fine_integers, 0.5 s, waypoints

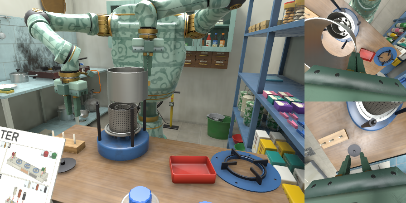R 453 -210 205, 0 -1 -100, 25 97 -1, 28. L 361 51 350, 0 0 -100, -26 97 0, 2. Base. Camera 1066 169 463, -94 -13 -30, -14 99 2
45252,-21044,20495,3984,31118,-202,2824,36060,5117,35026,4087,-31128,-47,172,0,0,0

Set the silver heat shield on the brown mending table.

36951,-15095,25761,3998,31199,-126,2824,45822,12152,34561,4309,-31132,145,0,2,-15,-1
